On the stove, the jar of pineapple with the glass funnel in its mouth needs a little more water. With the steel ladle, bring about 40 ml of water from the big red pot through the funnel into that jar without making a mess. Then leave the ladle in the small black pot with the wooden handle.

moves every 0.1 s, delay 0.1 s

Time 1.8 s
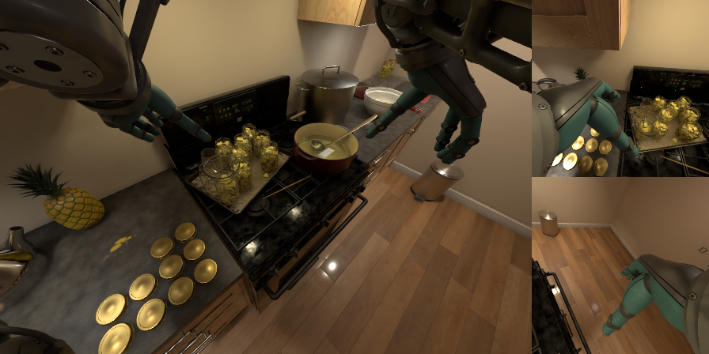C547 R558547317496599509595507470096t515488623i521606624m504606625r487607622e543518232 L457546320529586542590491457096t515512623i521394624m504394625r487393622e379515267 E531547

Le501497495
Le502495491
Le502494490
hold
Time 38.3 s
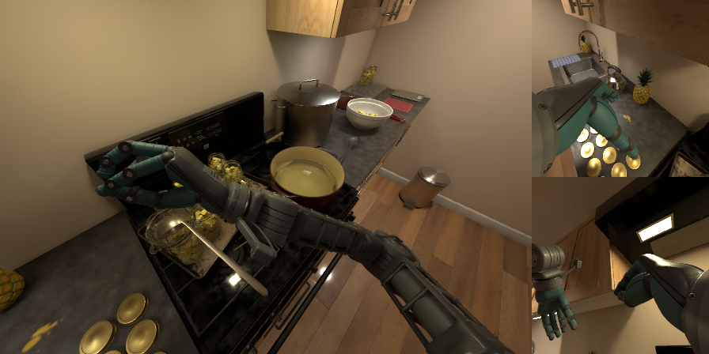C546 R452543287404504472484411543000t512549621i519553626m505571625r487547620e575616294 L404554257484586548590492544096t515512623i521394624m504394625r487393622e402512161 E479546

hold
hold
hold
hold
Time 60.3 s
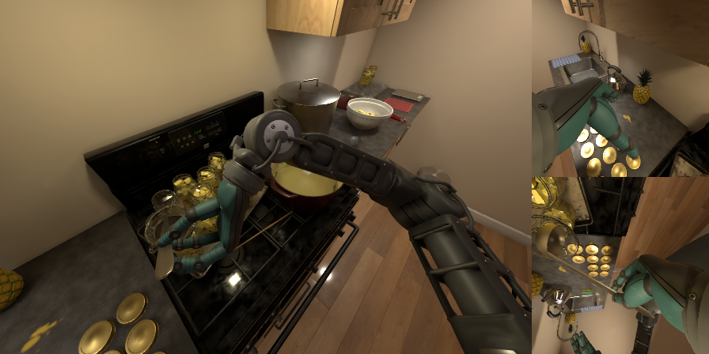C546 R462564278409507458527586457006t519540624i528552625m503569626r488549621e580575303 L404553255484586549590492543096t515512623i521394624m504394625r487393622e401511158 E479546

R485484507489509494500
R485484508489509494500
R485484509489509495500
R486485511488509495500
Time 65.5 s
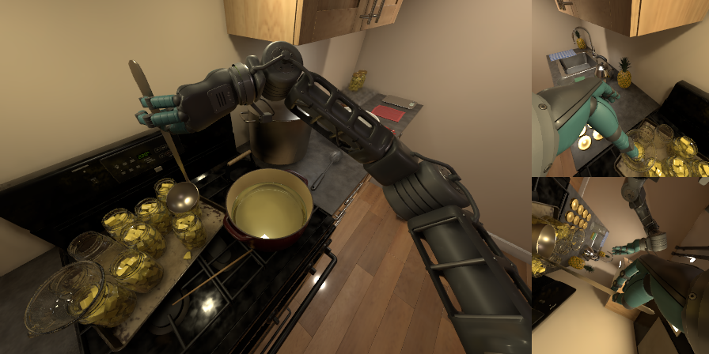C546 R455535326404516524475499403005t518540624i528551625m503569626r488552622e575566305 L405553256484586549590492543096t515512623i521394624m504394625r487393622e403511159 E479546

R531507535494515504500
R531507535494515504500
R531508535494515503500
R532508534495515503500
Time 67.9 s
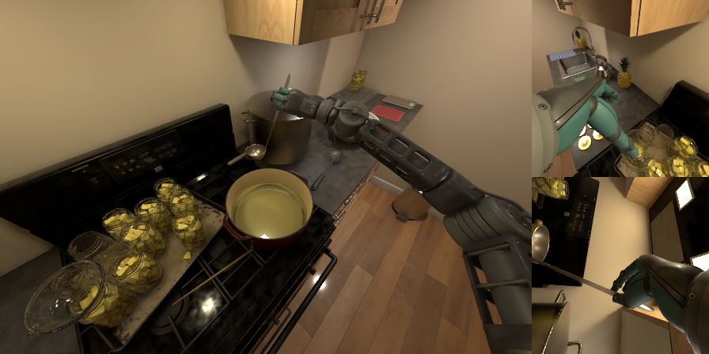C546 R514559394458518589414460468005t517539624i527550624m503569626r487553623e610579293 L405553256484586549590492543096t515512623i521394624m504394625r487393622e403511159 E479546

R498510499500501498500
R497516498500501497500
R494522498501501496500
R491525499501501497500
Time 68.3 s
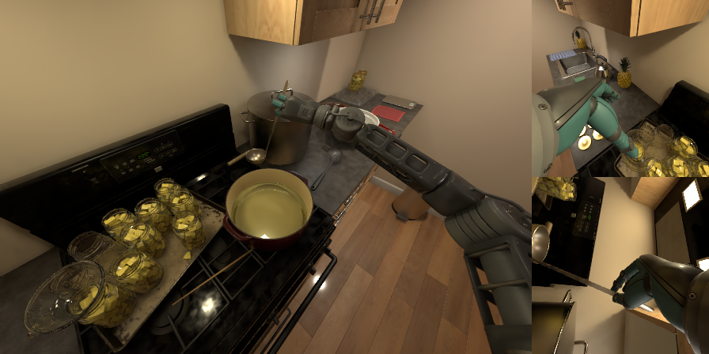C546 R513565393460520590412463469005t517539624i527550624m503569626r487553623e611580293 L405553256484586549590492543096t515512623i521394624m504394625r487393622e403511159 E479546

R488525500500501498500
R485520501498501500500
R483515503497500502500
R487511506497498505500
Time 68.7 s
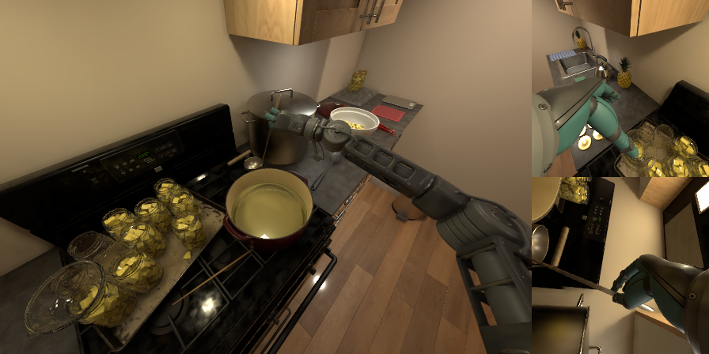C546 R507574394462521590411465471005t517540624i527550624m503569626r487553623e609582294 L405553256484586549590492543096t515512623i521394624m504394625r487393622e403511159 E479546

R493510507498496507500
R498511507499496507500
R501511507499496507500
R503510507499495508500
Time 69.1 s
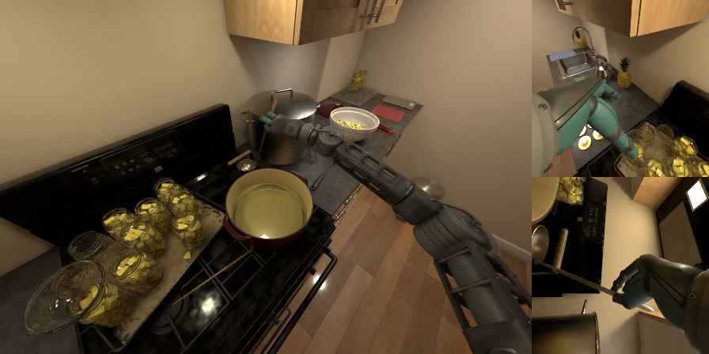C546 R504579397455520587416456467005t517540624i527550624m503569626r487554623e602592295 L405553256484586548590492543096t515512623i521394624m504394625r487393622e403511159 E479546

R505509507499495508500
R505509506499496507500
R504509506499497507500
R504510506499497507500
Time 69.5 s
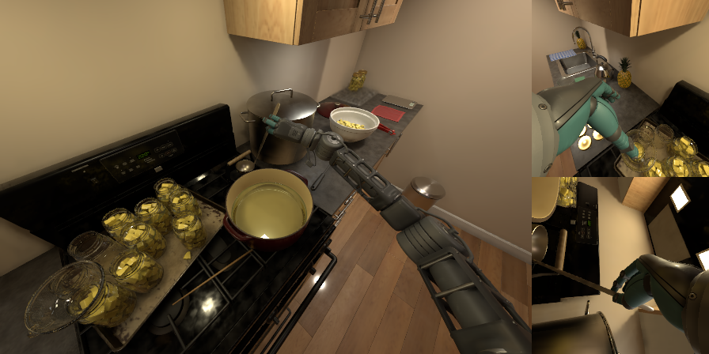C546 R506583399448516584424447462005t517539624i527550624m503569626r487554623e596601295 L405553256484586549590492543096t515512623i521394624m504394625r487393622e403511159 E479546

R504511506499497507500
R504512506498498507500
R504512505498499507500
R504513504498500507500
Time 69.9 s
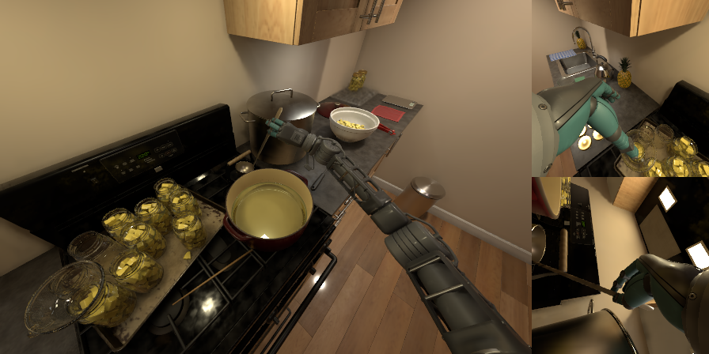C546 R507588402443512581431439461005t517539624i527550624m503569626r487554623e591606294 L405553256484586549590492543096t515512623i521394624m504394625r487393622e403511159 E479546

R504513504497501507500
R503512502497502506500
R503511501498504505500
R503510500497505504500
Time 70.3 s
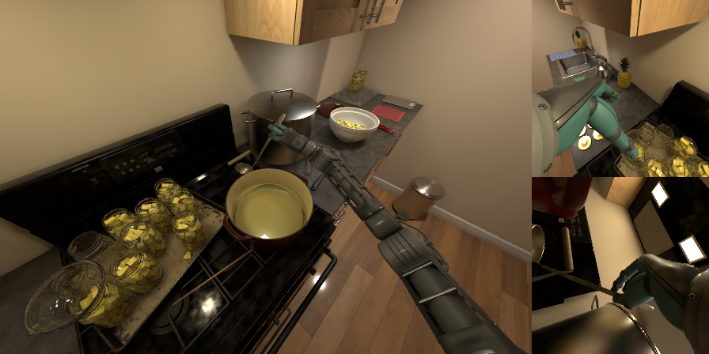C546 R509594403444509582436432464005t517539624i527550624m503569626r487555623e588611293 L405553256484586549590492543096t515512623i521394624m504394625r487393622e403511159 E479546

R502510499497505504500
R502509499498504504500
R502510499498504504500
R502508499497504504500
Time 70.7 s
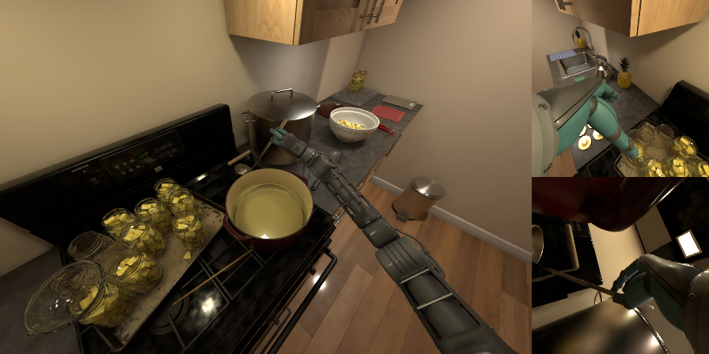C546 R510598403449509585438427471005t517539624i527550624m503569626r487555623e587617289 L405553256484586549590492543096t515512623i521394624m504394625r487393622e403511159 E479546

R502507499498503503500
R501504500499502502500
hold
R500499500
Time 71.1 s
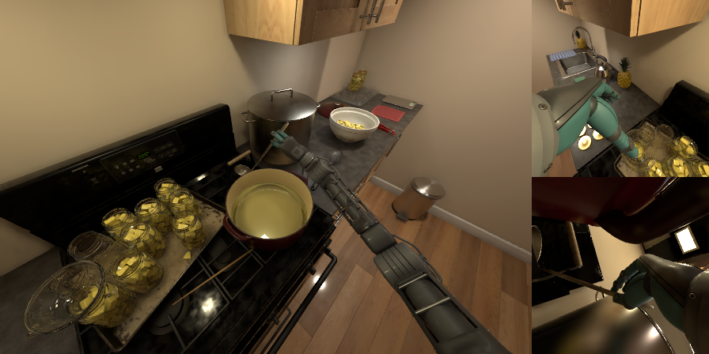C546 R511601402452510587439425475005t516539624i527550624m503569626r487555623e587620287 L405553256484586549590492543096t515512623i521394624m504394625r487393622e402511159 E479546

hold
hold
R501503501500499502500
R502506501501499503500
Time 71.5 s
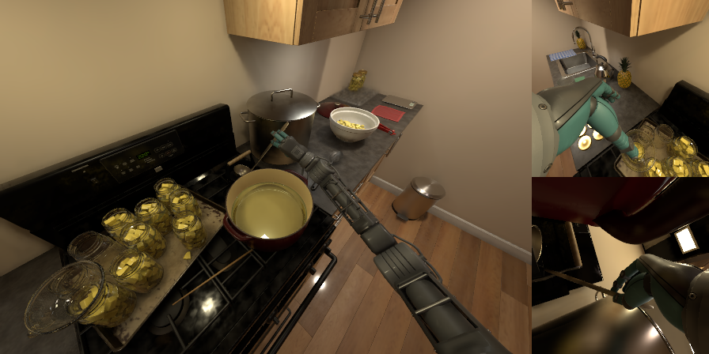C546 R511601402452510587440424475005t516539624i527550624m503569626r487555623e587620287 L405553256484586549590492543096t515512623i521394624m504394625r487393622e402511159 E479546

R502508501501499503500
R502508501501499503500
hold
R501502501
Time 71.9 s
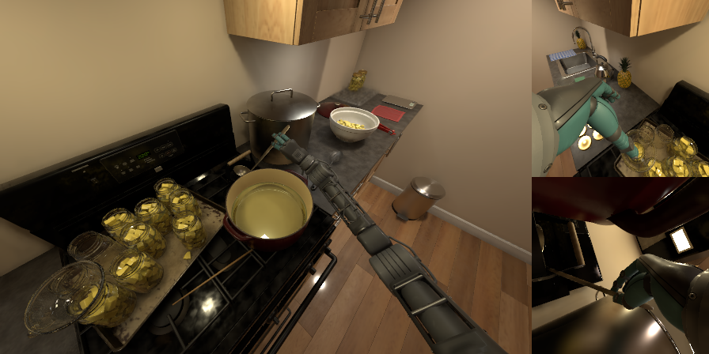C546 R512604403450506586443423473005t517539624i527550624m503569626r487555623e584622287 L405553256484586549590492543096t515512623i521394624m504394625r487393622e403511159 E479546

hold
R500500500
Rt501521491i494490495r501493497
Rt500507498i498496499r500497499
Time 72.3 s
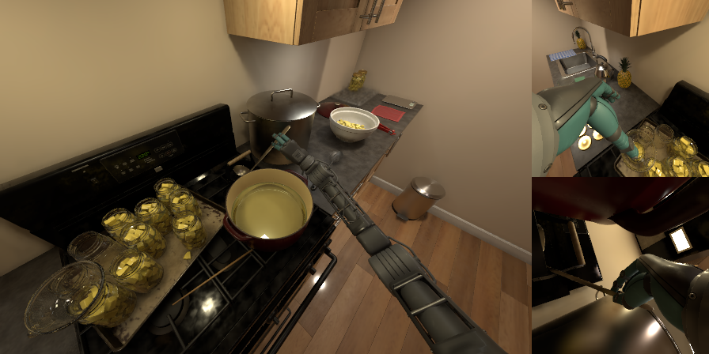C546 R512604403450506586443422472005t517539624i527550624m503569626r487555623e584622287 L405553256484586549590492543096t515512623i521394624m504394625r487393622e403511159 E479546

Rt500499500i501501500m500501500r500501500
Rt500497500i502503500m500504500r500503500
Rt500496500i502505500m500506500r500504500
Rt499481499i502523500m500515499r501521498
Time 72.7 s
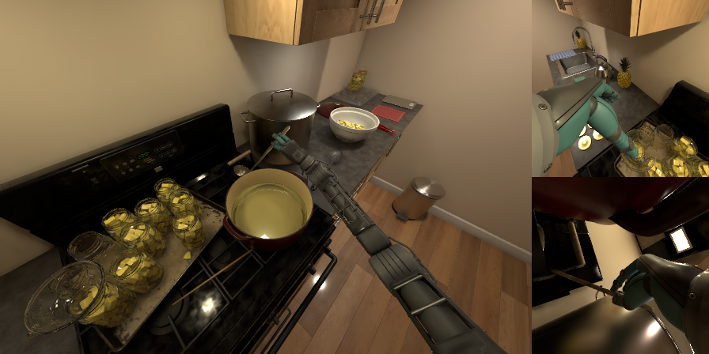C546 R512604403450506586443422473010t517536624i528552625m503571626r487557623e584622287 L405553256484586549590492543096t515512623i521394624m504394625r487393622e403511159 E479546

Rt499479500i497524501r501523499
Rt499484500i495519501m501506500r501516498
Ri493508500m501497500
Rm501494500
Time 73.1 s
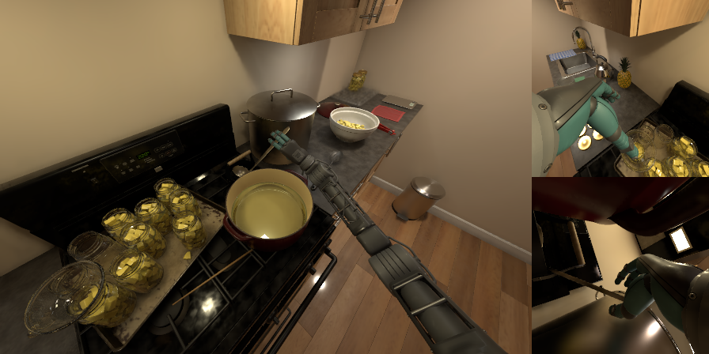C546 R512604403450506586443422473048t515517624i526576626m504583626r488578622e584622287 L405553256484586549590492543096t515512623i521394624m504394625r487393622e403511159 E479546

Ri497501500
Ri498500500
hold
hold
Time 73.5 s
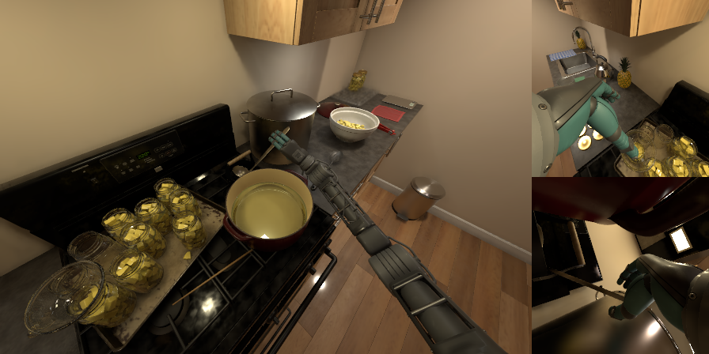C546 R512604403450506586443422473047t515515624i521578625m504578625r488578621e584622287 L405553256484586549590492543096t515512623i521394624m504394625r487393622e403511159 E479546

hold
R501499500
R502498500
R506496498
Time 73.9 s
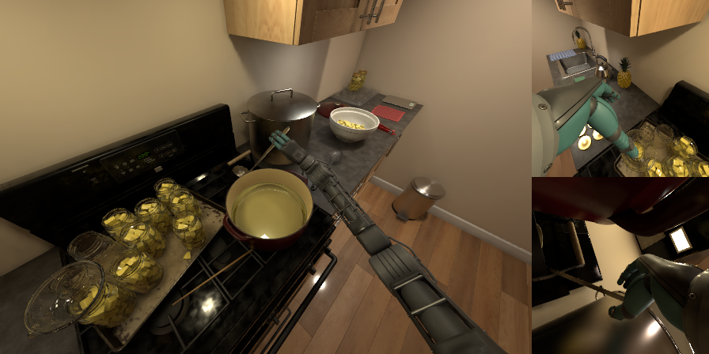C546 R512604403450506586443422473047t515515624i521578625m504578625r488578621e584622287 L405553256484586549590492543096t515512623i521394624m504394625r487393622e403511159 E479546

R510494494
R516490490
R520486488
R521480490
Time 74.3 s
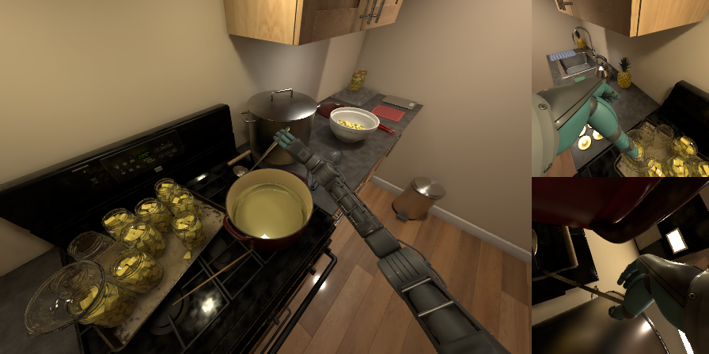C546 R517600400450506586443422473047t515515624i521578625m504578625r488578621e589622285 L405553256484586549590492543096t515512623i521394624m504394625r487393622e403511159 E479546

R522474494
R522466499
R521462502
R520458505
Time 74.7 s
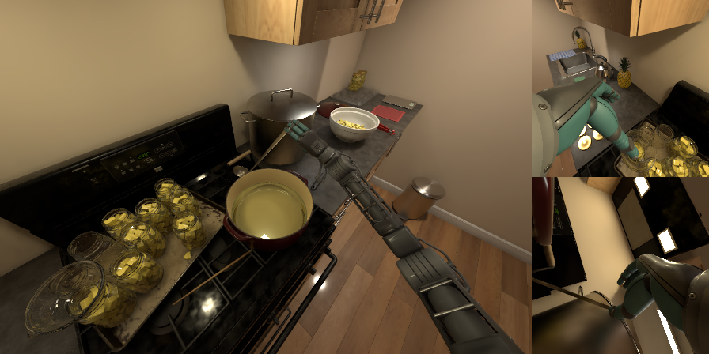C546 R527588398450506586443422473047t515515624i521578625m504578625r488578621e599619283 L405553256484586549590492543096t515512623i521394624m504394625r487393622e402511159 E479546

R519458507
R516462506
R513469505
R509478504
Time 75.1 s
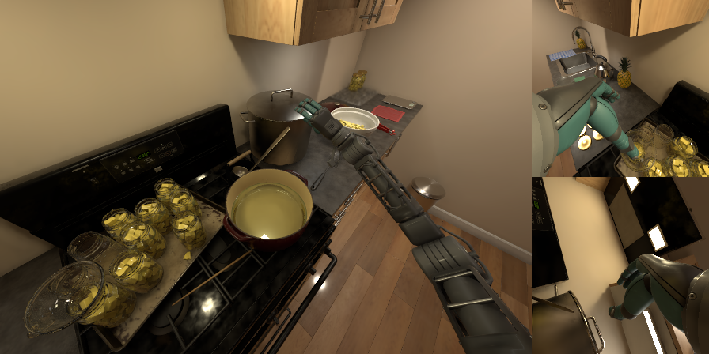C545 R534571400450506586443422473047t515515624i521578625m504578625r488578621e606609286 L405553256484586549590492543096t515512623i521394624m504394625r487393622e402511159 E479546

R507485503
R503493501
hold
hold
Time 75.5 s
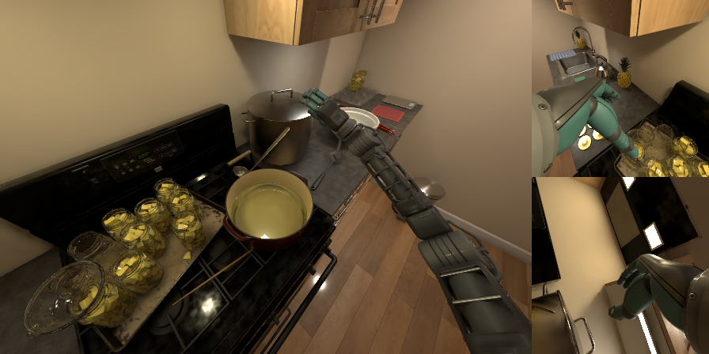C546 R537565401450506586443422473047t515515624i521578625m504578625r488578621e607604288 L405553256484586549590492543096t515512623i521394624m504394625r487393622e402511159 E479546

R500500500
hold
hold
hold
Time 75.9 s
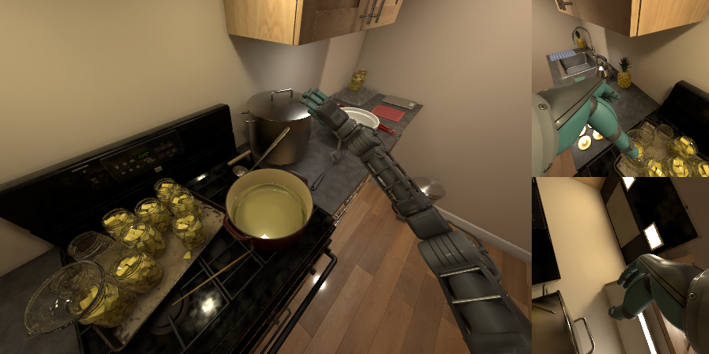C546 R537565401450506586443422473047t515515624i521578625m504578625r488578621e607604288 L405553256484586549590492543096t515512623i521394624m504394625r487393622e403511159 E479546

hold
hold
hold
hold
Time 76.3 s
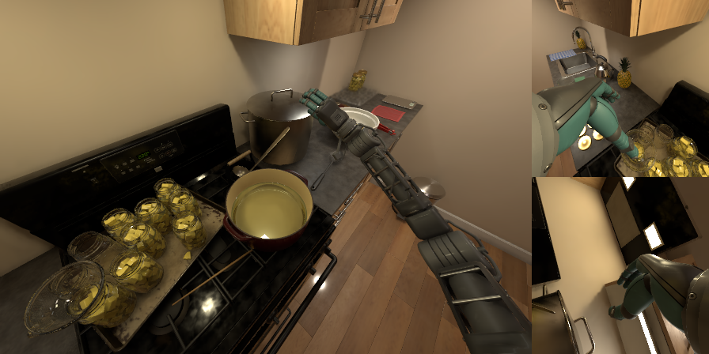C546 R537565401450506586443422473047t515515624i521578625m504578625r488578621e607604288 L405553256484586549590492543096t515512623i521394624m504394625r487393622e403511159 E479546

hold
hold
hold
hold
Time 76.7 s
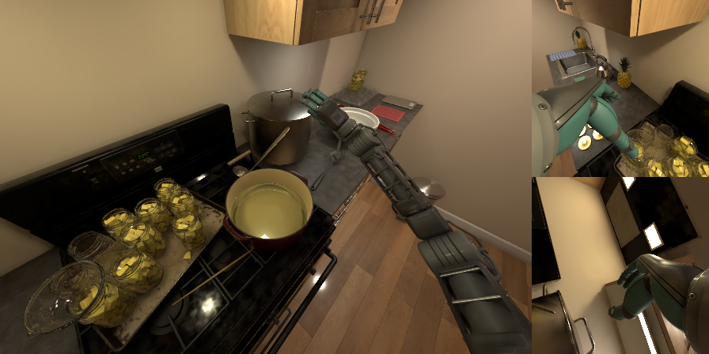C546 R537565401450506586443422473047t515515624i521578625m504578625r488578621e607604288 L405553256484586549590492543096t515512623i521394624m504394625r487393622e403511159 E479546

hold
hold
hold
hold
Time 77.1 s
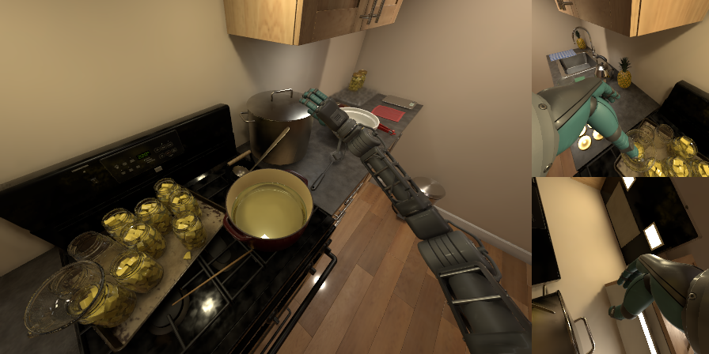C546 R537565401450506586443422473047t515515624i521578625m504578625r488578621e607604288 L405553256484586549590492543096t515512623i521394624m504394625r487393622e403511159 E479546

done
